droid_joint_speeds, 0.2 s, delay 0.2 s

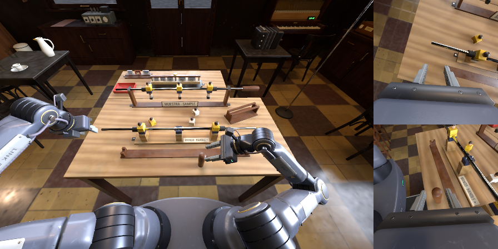R joints 67 92 113 133 109 -78 -14, 334 -95 138, 12 76 -64, 99 -16 0, 51. L joints 104 41 116 110 113 -75 29, 396 419 216, 41 8 -91, 20 -98 0, 42. Torso joints 484. Base. Head 0 50. Camera 49 1 674, 64 0 -77, 0 -100 0

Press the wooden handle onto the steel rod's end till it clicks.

[0.00, 0.00, 0.00, 0.00, 0.00, 0.00, 0.00, 0.54, 0.00, 0.00, 0.00, 0.00, 0.00, 0.00, 0.00, 0.61, 0.000, 0.000, 0.000, 0.00, 0.00, 0.00]
